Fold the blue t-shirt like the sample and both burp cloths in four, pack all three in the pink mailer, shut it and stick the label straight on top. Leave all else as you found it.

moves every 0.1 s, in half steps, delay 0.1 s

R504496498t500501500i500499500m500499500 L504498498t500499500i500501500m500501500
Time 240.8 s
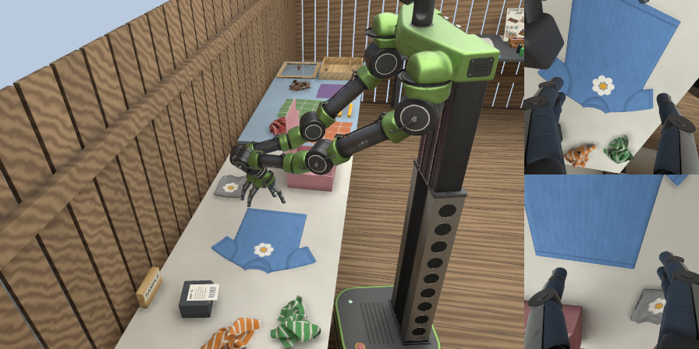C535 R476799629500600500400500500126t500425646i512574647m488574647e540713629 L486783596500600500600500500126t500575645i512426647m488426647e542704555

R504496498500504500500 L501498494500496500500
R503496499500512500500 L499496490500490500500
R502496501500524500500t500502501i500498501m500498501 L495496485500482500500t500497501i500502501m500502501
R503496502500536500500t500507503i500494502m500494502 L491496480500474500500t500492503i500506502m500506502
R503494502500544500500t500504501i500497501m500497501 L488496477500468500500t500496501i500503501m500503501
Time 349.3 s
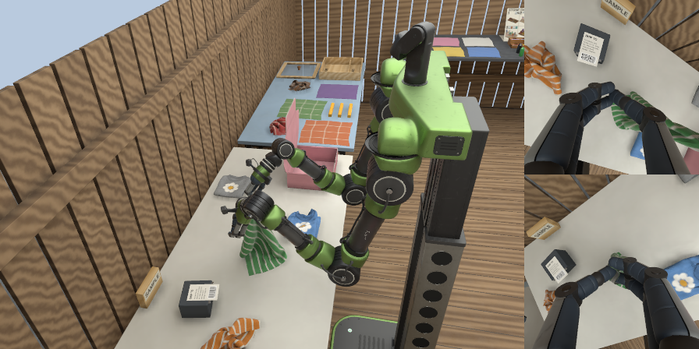C535 R472756574457590511559519578000t500497641i512505643m488506644e576761580 L458756520458590511486482597000t500505645i512496646m488496646e551762479

hold
hold
hold
hold
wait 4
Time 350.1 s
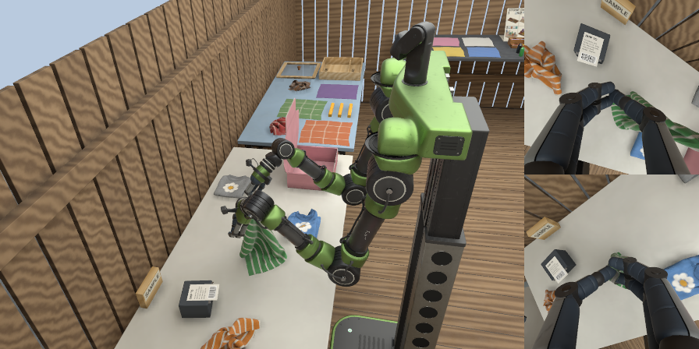C535 R472756574457590511559519578000t500497641i512505643m488506644e576761580 L458756520458590511486482597000t500505645i512496646m488496646e551762479

hold
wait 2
R499500490 L501498487500498500500
R496502479501498498500 L500498472501496498500
R492504463500498496500 L499500452504492498500t500501500i500499500m500499500
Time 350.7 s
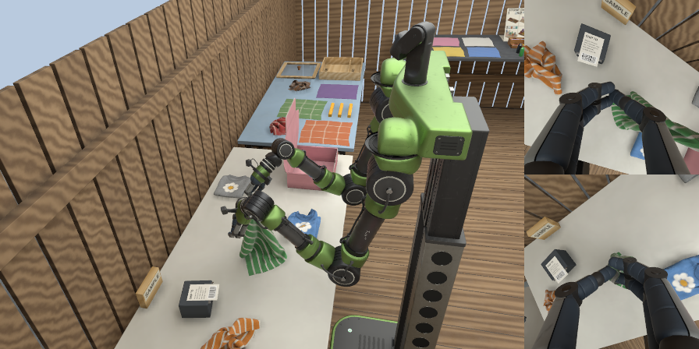C535 R472757573457590511559518579000t500497641i512505643m488506644e575761580 L458756519458590511485482597000t500505645i512496646m488496646e551762479

R491508450500496496500 L496502437505490496500t500504500i500497500m500497500
R488512443499496495500 L496504425505488496500t500508501i500493501m500493501
R487516441500496496500 L498504422505488496500t500506501i500495500m500495500
R487518441499498495500 L500506423504488498500t500506500i500493500m500493500
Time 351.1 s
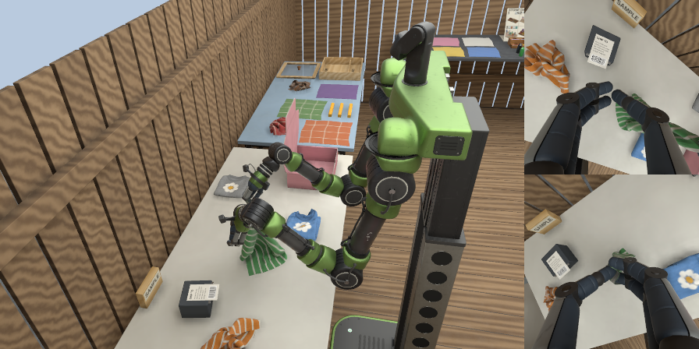C535 R470758564460591510558517580000t500497641i512505643m488506644e573760578 L458757508459591511479479595003t500511645i512491647m488491647e552762476

R489522442499498495500 L501506426504488498500t500504500
R489524442499496495500 L500508427505486496500t500504500i500495500m500495500
R488524443500496496500 L501510428505486496500t500504500i500495500m500495500
R486528442500496493500 L502514427503486495500t500504500
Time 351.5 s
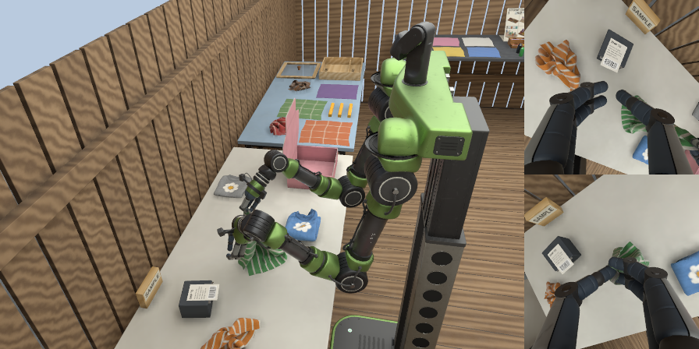C535 R468762555463592509557515581000t500497641i512505643m488506644e571760575 L457758497460591511473477593013t500515645i512486646m488486646e554763473

R487530441500494493500 L505516426503488495500t500504500i500496500m500496500
R487534441500494493500 L506522424504488493500
R488538443500494493500 L508526425504486493500t500504500i500496500m500496500
R488544443498494492500 L510532426502486492500
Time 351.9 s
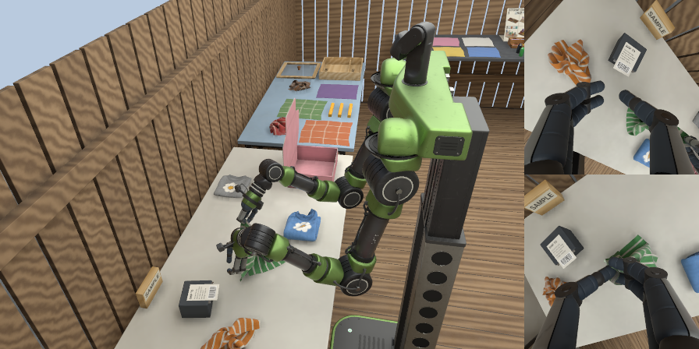C535 R465768544467594509555512582000t500497641i512505643m488506644e568758572 L458762483463592510464475590022t500520645i512481646m488481646e556763470

R488548446498494492500 L510534429501486494500t500504500i500496500m500496500
R488550446498494492500 L512536435501486494500
R489550449500494493500 L511534439502486492500t500503500i500497500m500497500
R491552453501496491500 L513532447502488492500
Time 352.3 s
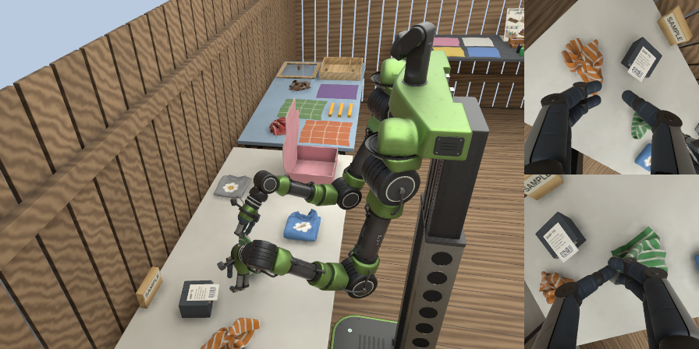C535 R463777535471596507553510584000t500497641i512505643m488506644e565757569 L460768471466594509456476586030t500524645i512477646m488477646e559764469

R490554454498496492500 L512530453501490494500t500502500i500497500m500497500
R491556457498496492500 L513530459500492496500
R493560458498496492500 L514528462500492496500t500503500i500497500m500497500
R494562459498496492500 L516526465500494496500t500502500
